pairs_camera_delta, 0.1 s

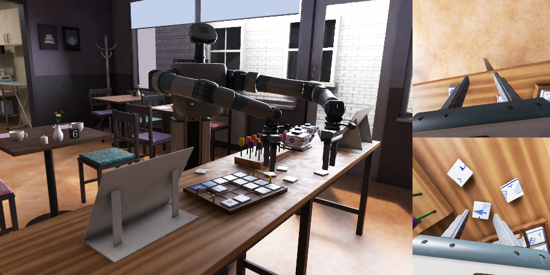R 305 141 1550, -2 97 23, 17 23 -96, 68. L 554 126 1439, -2 97 22, -67 16 -72, 68. Base. Camera 1276, 1 -97 -23

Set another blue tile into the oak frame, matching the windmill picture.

R: position x=+7 y=+9 z=+3 rotation rx=-0.2 ry=+0.1 rz=-0.5 | L: position x=+17 y=-2 z=+7 rotation rx=+0.3 ry=-0.2 rz=-0.5 | base forward=+0 left=+0 turn_left=+0.0
